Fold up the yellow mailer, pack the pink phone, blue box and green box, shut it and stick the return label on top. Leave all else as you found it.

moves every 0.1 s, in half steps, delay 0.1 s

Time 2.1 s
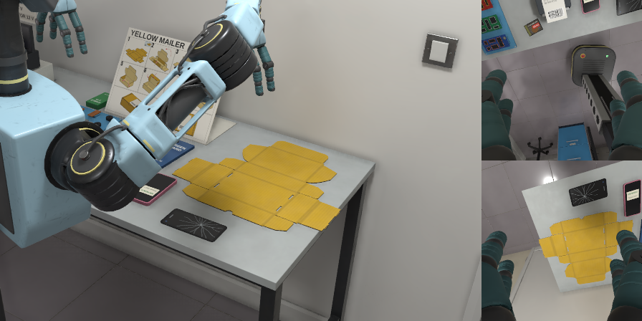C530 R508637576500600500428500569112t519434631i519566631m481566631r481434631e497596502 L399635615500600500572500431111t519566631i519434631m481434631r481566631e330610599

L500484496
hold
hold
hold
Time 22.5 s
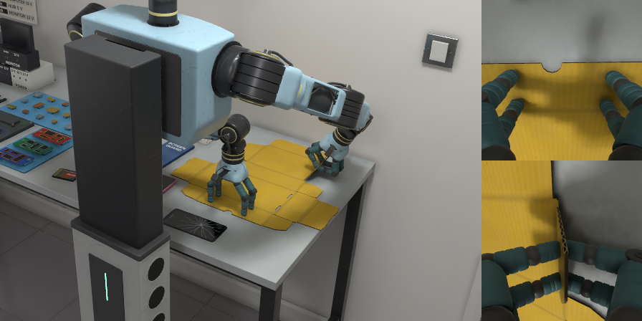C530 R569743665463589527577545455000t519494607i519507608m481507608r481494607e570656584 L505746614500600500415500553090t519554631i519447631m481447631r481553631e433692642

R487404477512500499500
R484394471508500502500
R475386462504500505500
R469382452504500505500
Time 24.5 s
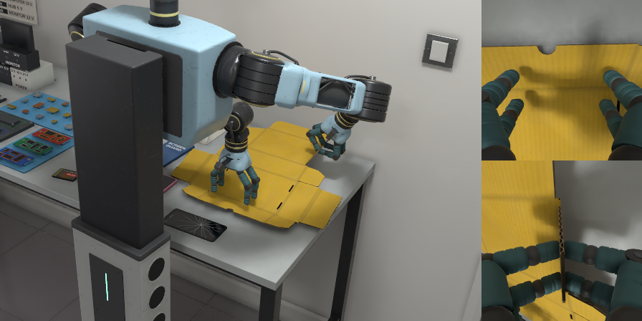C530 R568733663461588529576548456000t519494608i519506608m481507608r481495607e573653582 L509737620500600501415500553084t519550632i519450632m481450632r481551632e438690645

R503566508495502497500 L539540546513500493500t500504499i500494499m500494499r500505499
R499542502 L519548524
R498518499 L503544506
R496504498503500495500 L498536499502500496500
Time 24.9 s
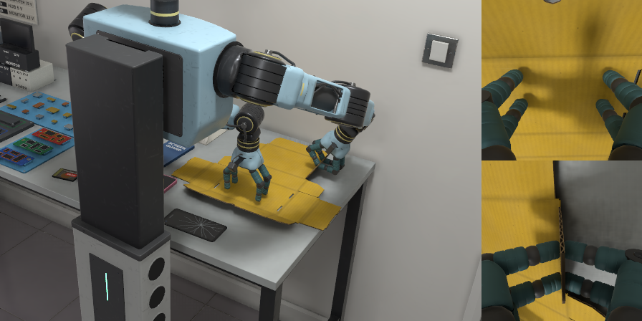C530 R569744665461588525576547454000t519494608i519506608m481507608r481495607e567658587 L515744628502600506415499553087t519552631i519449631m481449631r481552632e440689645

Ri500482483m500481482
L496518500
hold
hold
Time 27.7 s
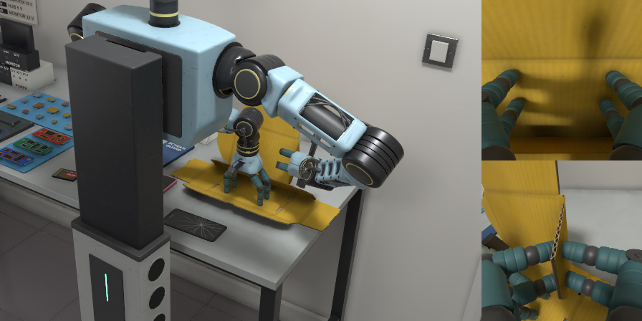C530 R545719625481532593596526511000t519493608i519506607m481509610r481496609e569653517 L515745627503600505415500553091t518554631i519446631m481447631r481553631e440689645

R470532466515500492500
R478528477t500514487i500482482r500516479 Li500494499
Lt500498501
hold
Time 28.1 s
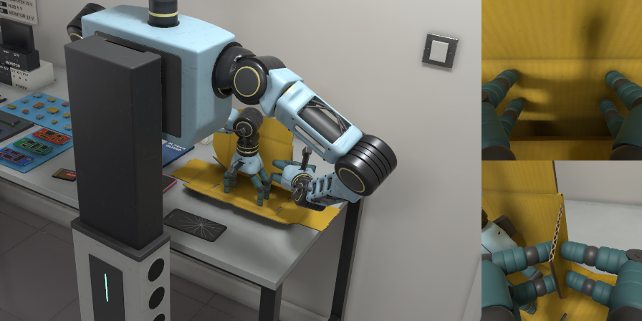C530 R542721621483523596597519513000t519493607i519506606m481510610r481496609e567656516 L515745627503600505415500552092t518554631i519445631m481447631r481553631e440689645

Li500495499
hold
Li500496499
hold
R496508507489498508500 Li500497500
R511490531479498514500
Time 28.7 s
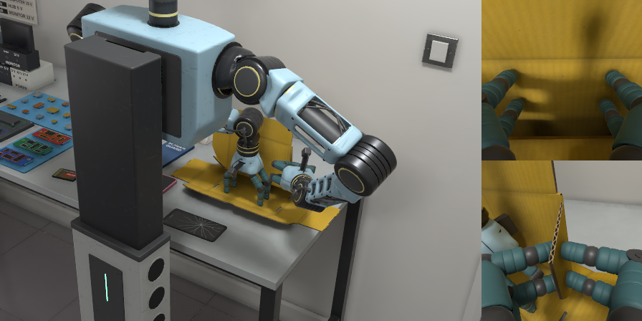C530 R542721621483524596597519513000t519493607i519506606m481510610r481496609e567656516 L515745627503600506415499553092t519554631i519445631m481447631r481553631e440689645

R525474551472500519500 Li500498500
R530472563468500522500 Lt499497501
R528478562469500520500 Li500498500
R528484558472500519500t500514489i500482483m500479480r500516481
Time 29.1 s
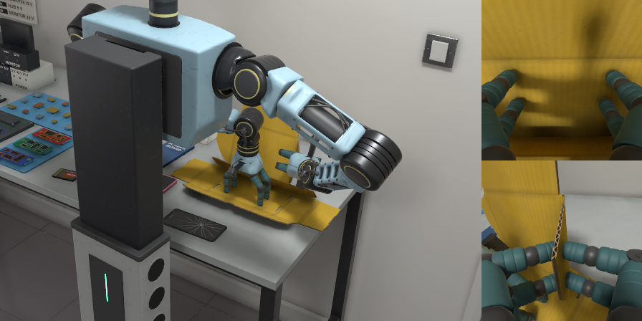C530 R547717629480536591595530509000t519494607i519506606m481508608r481496608e570653519 L515745627503600506415499552092t519554631i519446631m481447631r481553631e440689645

R527488557473500517500
R525494556475500518500 Lt499496500
R525502551476500515500 Li500499500
R523506546479500514500 Li500499501
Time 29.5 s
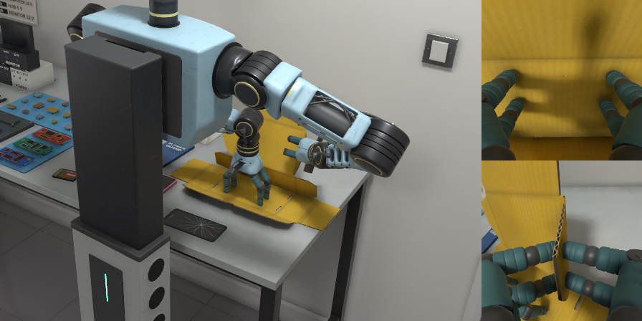C530 R552716638476546585592539505000t519494607i519506606m481508608r481496607e577649528 L515745627503600505415500552092t519554631i519446631m481447631r481553631e440689645

R522510543479500514500t500514488i500481481m500480482 Lt499495501
R525514543479500514500
R527514543478500511500 Li500500501
R526512536483502507500 Lt499494502
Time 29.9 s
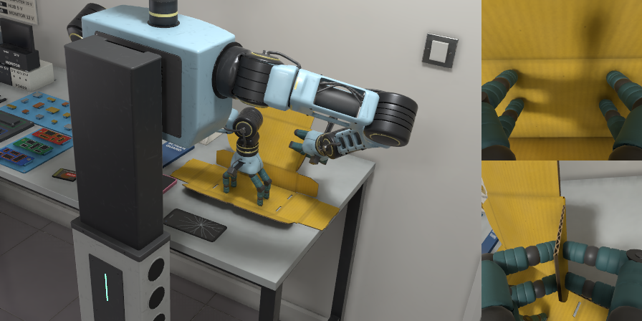C530 R556717644471553580588547501000t519494607i519506606m481508607r481496607e583639543 L515745627503600505414500552092t519554630i519446631m481447631r481553631e440689645

R517510523489502503500m500480484r500516484
hold
Li500501501
Lt499494501
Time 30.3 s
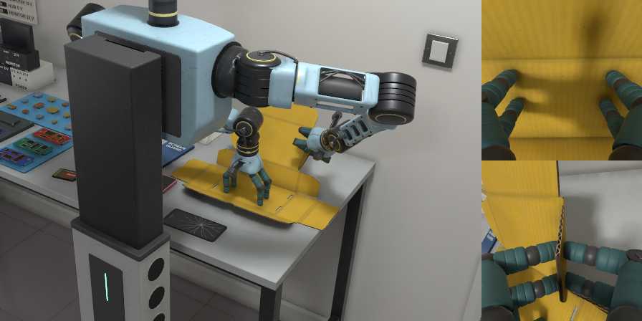C530 R557718647471556577588548498000t519494607i519506607m481508608r481496607e584635549 L515745627503600505414500552092t519554631i519446631m481447631r481553631e440689645

Rt500514487i500481479
L497514501i500502501
L497502501
R506502501 L499488502t499493501
R517502493m500481485r500516485 L500474500i500503501
R529502484 L498462499t500497500
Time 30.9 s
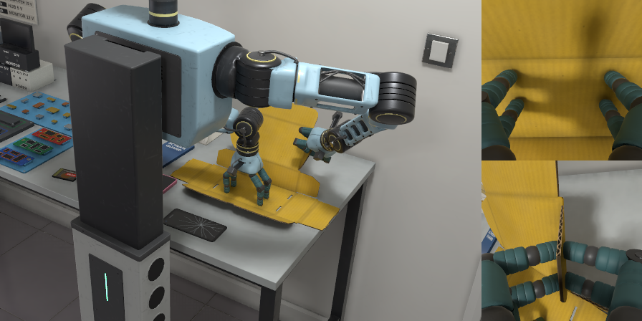C530 R558718647471557577588548498000t519494607i519506606m481508608r481495607e584635549 L515745628503600506415499552086t518549632i519446632m481447631r481553631e440689646

R538500475500504500500 L496470498t501504499i500500499
R539500473 Lt501505499
R537500477 Lt501505499
R529500484499502497500 L498498499
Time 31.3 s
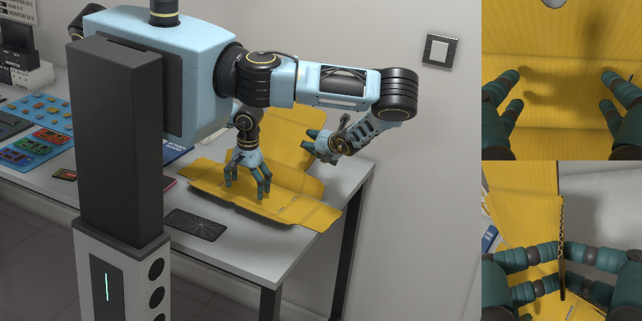C530 R564718643472556578587548497000t519494607i519506606m481507609r481495608e584631548 L515740627503600507415499552087t519551631i519447631m481447631r481553631e440688646

R517500489i500481478r500517483
hold
hold
hold
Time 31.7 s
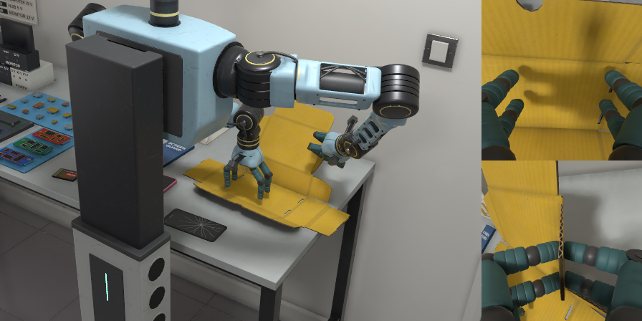C530 R567718642473557578588548496000t519494607i519506606m481507609r481495608e584630547 L515740627503600507415499552089t519553631i519447631m481447631r481553631e440688646

hold
hold
L496500500
R496500500 L495502502
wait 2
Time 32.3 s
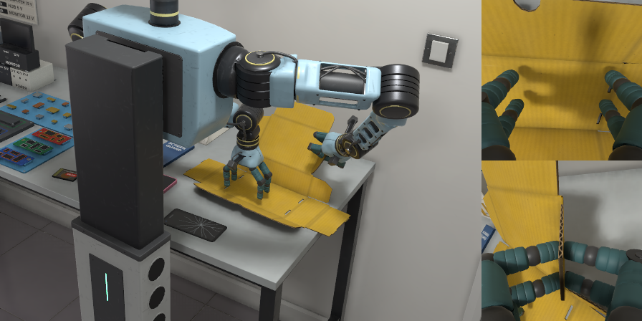C530 R567718642473557578588548496000t519494607i519506606m481507609r481495608e584631547 L515740628503600507415499552089t519553631i519447631m481447631r481553631e440688646

hold
Rt500513487m500482485r500516485
R496500500500506500500t500507494i500490490m500491493r500508493
R498500499500510500500t500499500i500501500m500501500r500499500
R498500499500510500500t500498500i500502500m500502500r500498500
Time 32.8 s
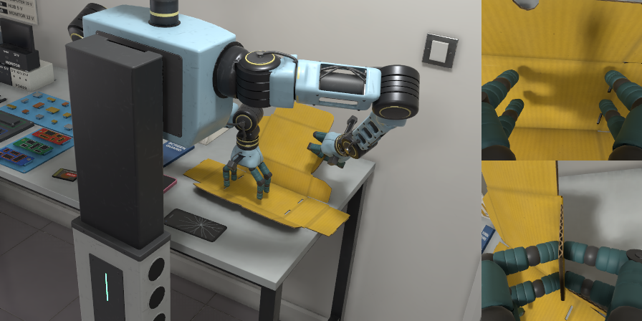C530 R567718642474557578588548494000t519494607i519507607m481508609r481494608e584632546 L515740628503600507415499552089t519553631i519447631m481447631r481553631e440688646

Rt500496500i500504500m500504500r500496500
Rt500488500i500511500m500511499r500487500
Rt500480501i500520502m500519499r500478500
Rt500485502i500515502m500515500r500483501
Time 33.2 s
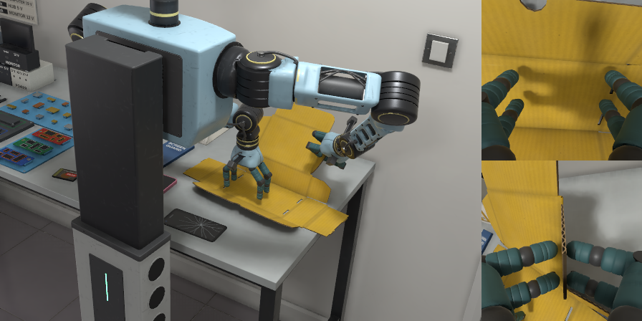C530 R567718642476557579587548492018t519482608i519517608m481518609r481484609e583633544 L515740628503600507415499552089t519553631i519447631m481447631r481553631e440688646

Ri500509502m500508501r500491501
Rt500499501i500502501
hold
hold
hold
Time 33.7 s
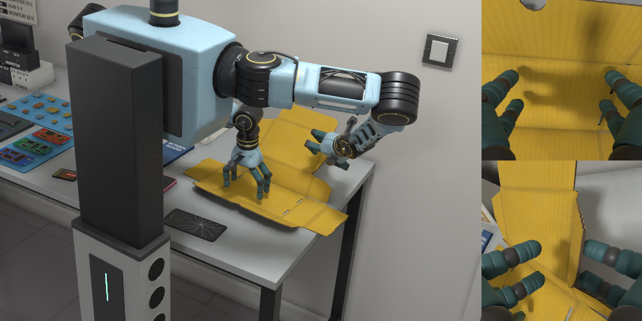C530 R567718642476557579587548492034t519475610i519525610m481526610r481475609e583633544 L515740628503600507415499552089t519553631i519447631m481447631r481553631e440688646

R499490488487514502500
R503482477474528507500 L498498504
R508470463455548513500 L501500519497502501500
R507468452442558515500e489490451 L507500538496504503500e503494508
R499476441434566517500e491504461 L512502554494506503500e508488515
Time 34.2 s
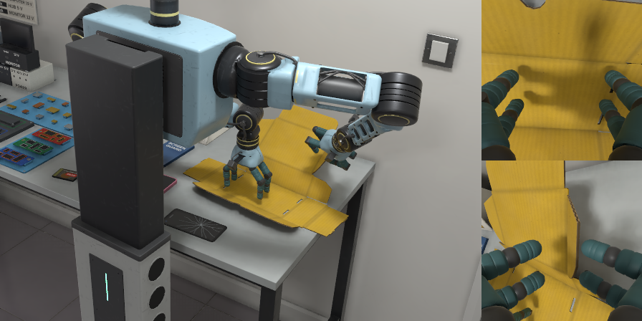C530 R569716638487568572582548469034t519475610i519525610m481526610r481475610e582631537 L515740629503600506415499553089t519553631i519447631m481447631r481553631e440688647

R490488434432568518500e496506486 L516502560494508503500
R481502429429570519500e503500515 L515502562495508502500
R475512428430570517500e510494541 L514502559496508503500
R467520426430572517500 L512500554496506503500
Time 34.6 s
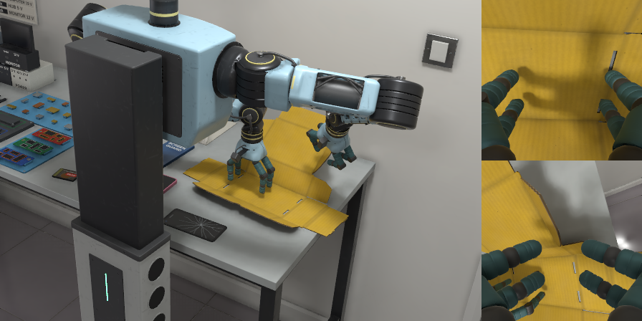C530 R568715626501590543556535425034t519475610i519525610m481526610r481475610e582631536 L518741639501600502418500557089t519553631i519447631m481447631r481553631e442685650

R459524424434574517500 L509502543496506503500
R442528425445580519500 L506512528
R426534425460586515500 L502524514
R407538428477594510500e502518526 L498528504
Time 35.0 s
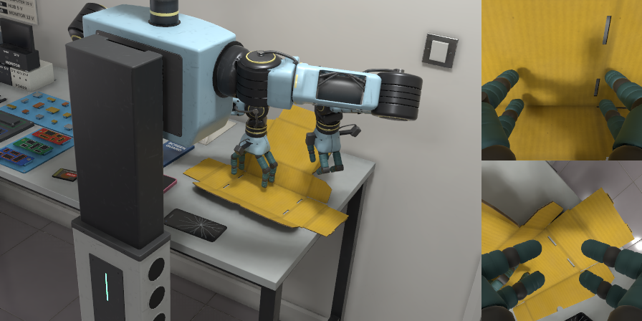C530 R561719613502600509514508401034t519475610i519525610m481526610r481475610e583632544 L520742646499600500419499559089t519553631i519447631m481447631r481553631e444684652

R392542430488596505500e501524519 L496524500
R381550438503590499500e499536529 L496520498
R374560447514580494500 L498516499
R371576466527560487500 L497516501
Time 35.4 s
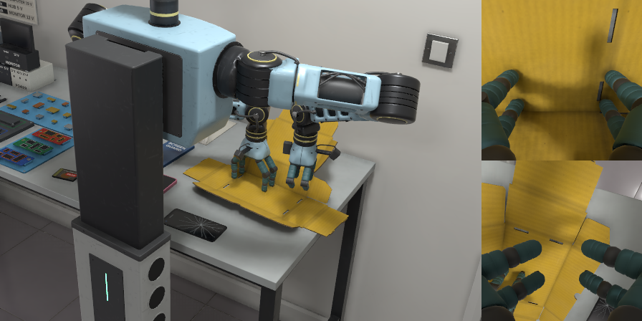C530 R544727602502600502462503408034t519475610i519525610m481526610r481475610e583637548 L520746646500600501419500559089t519553631i519447631m481447631r481553631e444684651

R374586481534540482500
R396588500531522485500 Li500499501r500499500
R426580508523510491500 Lt499500501
R459556510
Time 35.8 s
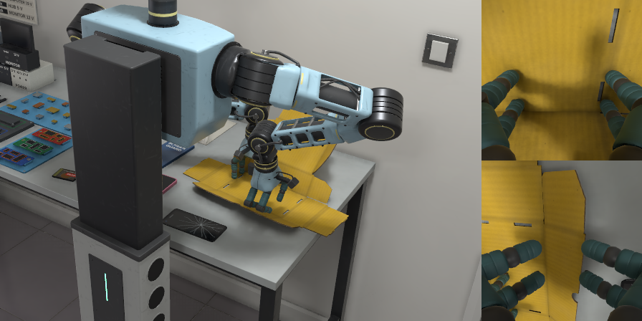C530 R525741599514598517443522421034t519475610i519525610m481526610r481475610e579655562 L520746646500600500419500559089t519553631i519447631m481447631r481554631e444684651

hold
hold
hold
hold
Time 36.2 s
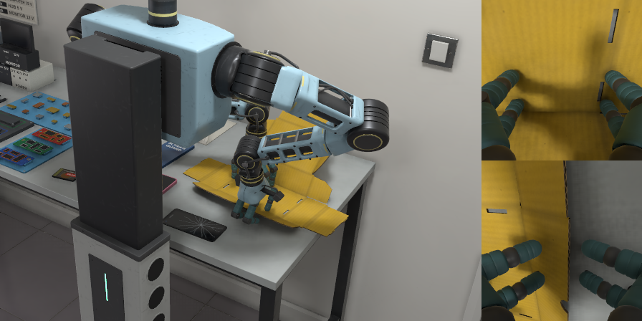C530 R522746600514597520443525422034t519475610i519525610m481526610r481475610e577658563 L520746646500600500419500559089t519553631i519447631m481447631r481553631e444684651

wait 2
R504500502 Lm500499500
Lm500499500r500499500
Li500498500m500498500
Lm500498501
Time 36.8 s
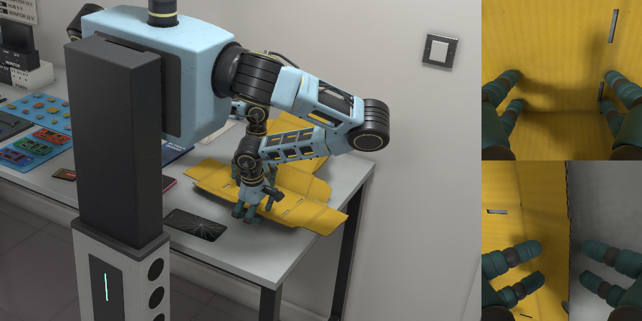C530 R522746600514597520443525422034t519475610i519525610m481526610r481475610e577658563 L520746646500600500419500559089t519553631i519447631m481447631r481553631e444684651

hold
Lr500499501
hold
R501506503 Lr500500501
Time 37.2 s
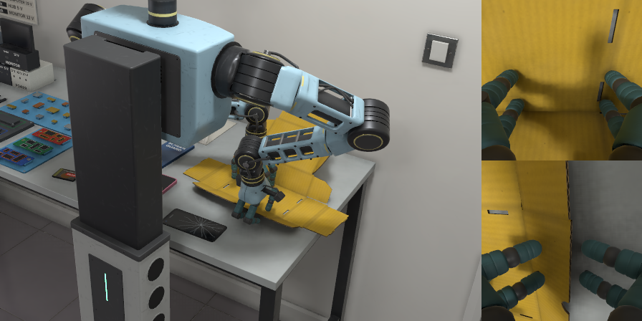C530 R522746600514597520443525422034t519475610i519525610m481526610r481475610e577658563 L520745646500600500419500559090t519553631i519446631m481447632r481553631e444684651

R503520506 Lr500501500
R507526513 Lr500500499
R512522520e496500516 Lm500498500
R517504524 Li500500501
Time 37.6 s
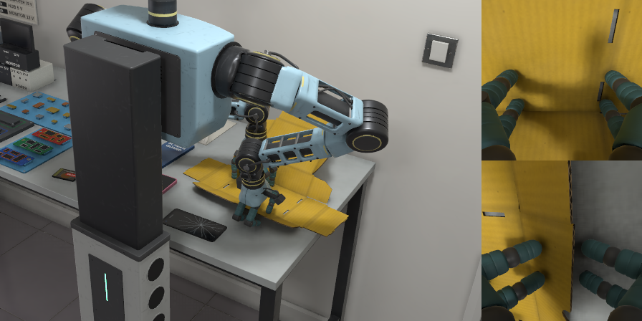C530 R523749601514597520443525422034t519475610i519525610m481525610r481475610e576659564 L520745646500600500419500559091t519553631i519446631m481447632r481553631e444684651

R515482524 Li500501500
R514470521 Lr500500501
R510464516501500498500
R512466515504500497500
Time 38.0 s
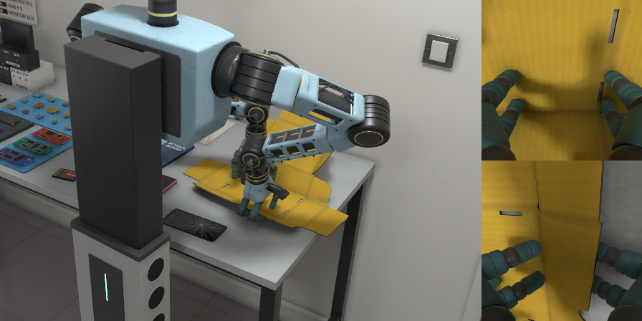C530 R526746605514597520443525422034t519475610i519525610m481526610r481475610e578655565 L520745646500600500419500559090t519553631i519446631m481447631r481553631e444684651

R514466521505500496500m500500499
R520468526505500496500
R524470533505500496500m500499499 Lm500497499
R528474537i500499499
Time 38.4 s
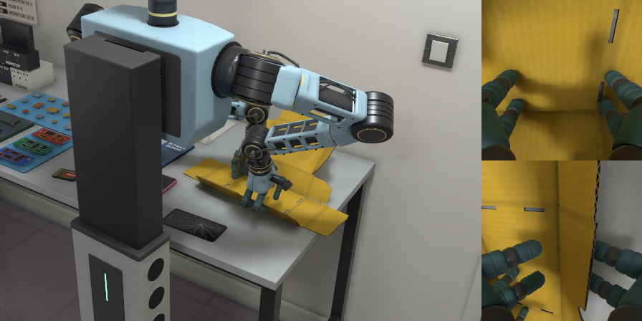C530 R529741608517596523443528423035t519475610i519526611m481526611r481475610e579653564 L520745646500600501419500559090t519553631i519446631m481447631r481553631e444684651

R531480539m500498498 Lt500500499i500501500r500500499
R532488542e507476508 L496516500
R532498542497500501500i500498498
R531506541496500503500 Lt499500500i500502501
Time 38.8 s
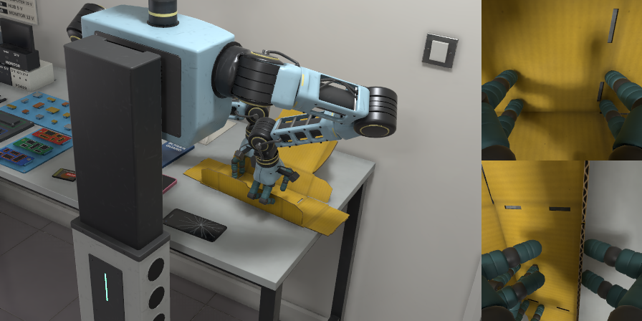C530 R534738615517596523444529423035t519475610i519526610m481526610r481475610e580649565 L520746646500600500419500558091t519553630i519446631m481446631r481553630e444684651

R530512538496500503500 Lm500499500
R525518534495500504500m500498498 Lt499500501i500503501r500500501
R523522530493500505500
R518524525493500505500
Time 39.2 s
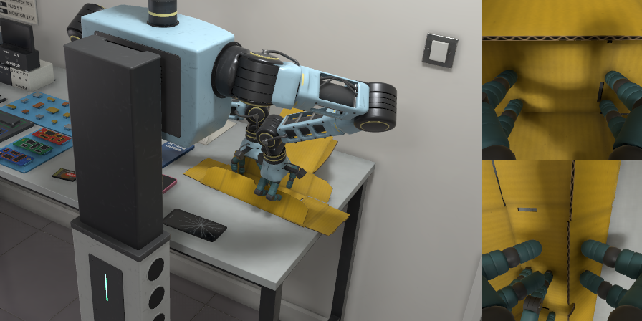C530 R538741620515597520443525422033t519475610i519525609m481526610r481475610e580648567 L520746646500600500419500558091t519553631i519446631m481446631r481553631e444684651

R512520520493500505500i500501501m500498498 Lm500500501
R509516514 Li500504501
Lt500500501
hold
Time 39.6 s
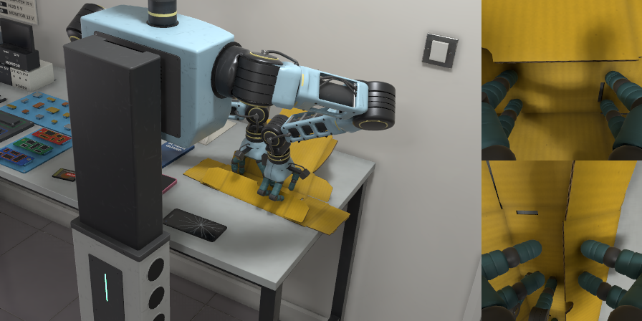C530 R539743621512598517443521420033t519475610i519524609m481524608r481475610e580648568 L520746646500600501419500558091t518553631i519446631m481446631r481554631e444684651

Rm500500501 Lm500501501
R501502503498502499500 Li500504501m500501500
R493488492495502502500i500502502m500501501
R482480475493502505500m500501501 Lm500502500
